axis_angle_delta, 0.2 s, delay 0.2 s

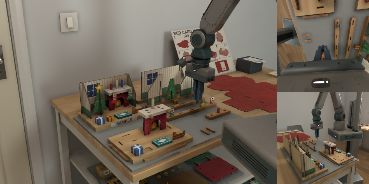R 389 195 121, 0 0 -100, 95 31 0, 8. Camera -577 711 549, 90 -26 -36, -27 -96 1

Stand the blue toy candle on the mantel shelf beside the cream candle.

position: -2.1 9.0 2.4; rotation: 1.00 0.05 0.02 0.2; gripper: 0.0
